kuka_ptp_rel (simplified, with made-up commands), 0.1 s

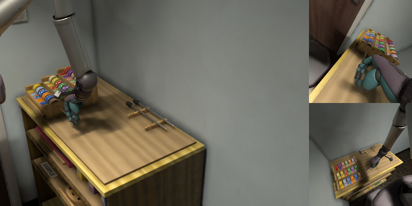R joints 25 57 0 109 -129 -44 17, 386 -47 62, 0 0 -100, 0 100 0, 20, tips 15 27 124, 24 62 125, 6 61 125, -10 42 56, -21 40 53. Torso joints 721. Base. Camera -114 -1224 784, 54 70 -46, 79 -61 0

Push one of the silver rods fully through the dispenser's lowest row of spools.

PTP_REL {A1 -1.07, A2 -0.11, A3 1.00, A4 0.81, A5 1.39, A6 1.35, A7 0.06}
GRIP(5.2)
